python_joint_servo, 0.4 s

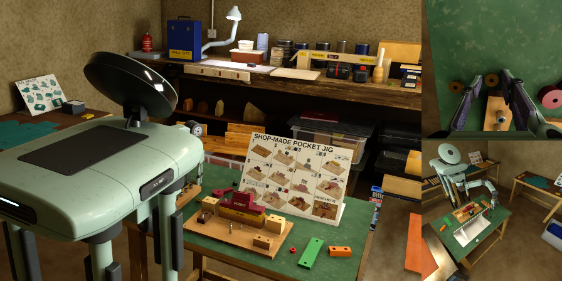R joints -64 98 87 89 82 93 -34, 753 181 866, 0 0 -100, 15 -99 1, 39. Torso joints 619. Base. Camera -629 -658 1691, 82 45 -36, 49 -87 2
arm.servo_j([-1.120, 1.705, 1.516, 1.559, 1.434, 1.622, -0.599])
arm.gripper.move(0.039)
torso.move(0.619)
base.move(0.000, 0.000, 0.000)

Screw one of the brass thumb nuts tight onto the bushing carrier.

arm.servo_j([-1.120, 1.701, 1.520, 1.560, 1.438, 1.618, -0.598])
arm.gripper.move(0.000)
base.move(0.000, 0.000, 0.001)
